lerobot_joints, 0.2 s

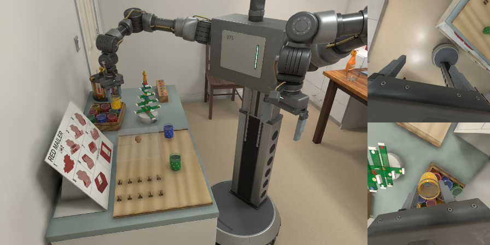R joints 108 63 -123 93 -73 7 25, 475 -522 180, 0 0 -100, 100 7 0, 49. L joints 140 50 -127 128 -75 26 150, 408 351 359, 0 0 -100, -19 -98 0, 110. Torso joints 842. Base. Camera 1099 646 801, -59 -62 -52, -72 70 -1
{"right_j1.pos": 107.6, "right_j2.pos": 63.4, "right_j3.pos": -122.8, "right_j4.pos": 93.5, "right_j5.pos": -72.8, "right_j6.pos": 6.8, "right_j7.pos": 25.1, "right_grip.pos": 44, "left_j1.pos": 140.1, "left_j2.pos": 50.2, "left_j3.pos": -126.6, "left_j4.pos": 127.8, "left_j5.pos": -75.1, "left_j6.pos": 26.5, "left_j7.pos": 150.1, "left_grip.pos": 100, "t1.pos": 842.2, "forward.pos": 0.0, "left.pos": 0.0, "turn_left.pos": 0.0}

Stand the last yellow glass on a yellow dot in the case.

{"right_j1.pos": 108.3, "right_j2.pos": 62.7, "right_j3.pos": -126.7, "right_j4.pos": 81.1, "right_j5.pos": -71.3, "right_j6.pos": 10.8, "right_j7.pos": 13.7, "right_grip.pos": 39, "left_j1.pos": 140.3, "left_j2.pos": 50.2, "left_j3.pos": -126.7, "left_j4.pos": 127.7, "left_j5.pos": -75.2, "left_j6.pos": 26.7, "left_j7.pos": 149.9, "left_grip.pos": 100, "t1.pos": 840.7, "forward.pos": -0.1, "left.pos": 0.0, "turn_left.pos": 0.0}
